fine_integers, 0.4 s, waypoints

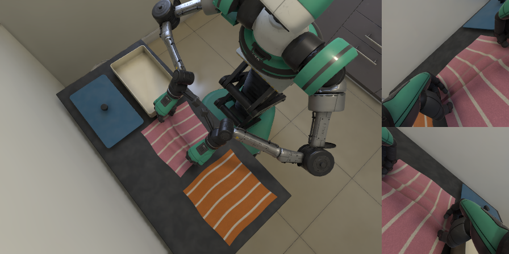R 508 -92 15, 0 0 -100, 100 -2 0, 17, tips 15 26 124, 15 73 126, 6 43 74, -10 40 66, -21 39 60. L 521 114 14, 0 -1 -100, -100 9 0, 12, tips 15 -28 123, 15 -66 125, 6 -44 72, -10 -41 65, -21 -39 59. Base. Camera 675 260 936, -22 -26 -94, -78 63 1
50837,-9249,1518,-22376,-22014,-33,1736,1477,2591,12432,1501,7323,12586,610,4331,7381,-958,4004,6595,-2148,3915,5952,52132,11421,1437,21089,-23193,191,1207,1495,-2819,12349,1534,-6633,12456,634,-4418,7236,-955,-4085,6494,-2133,-3905,5881,0,0,0

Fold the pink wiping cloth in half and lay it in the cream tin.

50184,-9255,1165,-22247,-22108,11,0,1653,4672,11893,1749,5081,12033,616,4327,6847,-956,4017,6065,-2046,3968,5570,51546,11555,1074,21126,-23222,47,0,1601,-4579,11869,1725,-5058,11995,636,-4354,7124,-954,-4079,6324,-2037,-3923,5611,-11,46,3
